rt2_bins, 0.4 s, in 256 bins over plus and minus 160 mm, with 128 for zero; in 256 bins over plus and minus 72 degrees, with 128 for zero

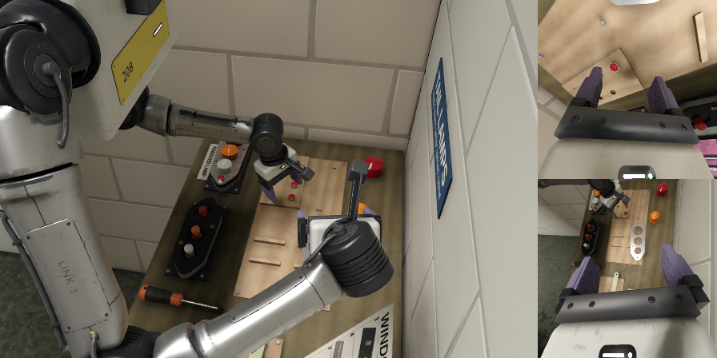R 407 -102 378, -21 80 -56, 97 25 -1, 94. L 261 252 83, 21 5 -98, -65 -74 -18, 71. Camera 423 -656 1010, -15 70 -70, 98 20 -1

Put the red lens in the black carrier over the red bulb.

0 128 128 128 128 128 128 0 177 169 128 122 121 155 63
